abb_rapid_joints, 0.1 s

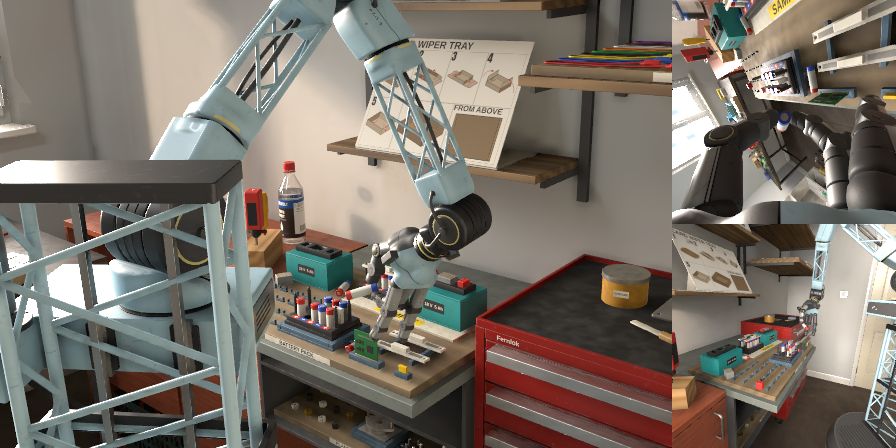R joints 28 45 -31 127 78 73 24, 485 -244 1043, 49 58 -65, -60 -31 -74, 12, tips 0 -18 175, 30 105 172, 0 17 178, -30 96 176. Torso joints 666. Base. Camera -934 -416 1633, 94 16 -31, 16 -99 -4
MoveAbsJ [27.9,45.0,-30.8,127.3,77.6,72.9,23.6], vmax, fine, tool0;
g_MoveTo 11.8;
Set_thumb [0.0,-18.5,175.1];
Set_index [30.3,105.2,172.1];
Set_middle [0.0,16.6,177.6];
Set_ring [-30.3,96.4,175.7];
Set_torso [666.3];
Set_base [0.0,0.0,0.0];

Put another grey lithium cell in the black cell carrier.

MoveAbsJ [26.8,42.9,-28.4,127.4,76.7,72.2,10.3], vmax, fine, tool0;
g_MoveTo 0.0;
Set_thumb [0.0,-3.6,169.0];
Set_index [30.3,107.7,170.4];
Set_middle [0.0,-9.0,165.7];
Set_ring [-30.3,94.4,176.7];
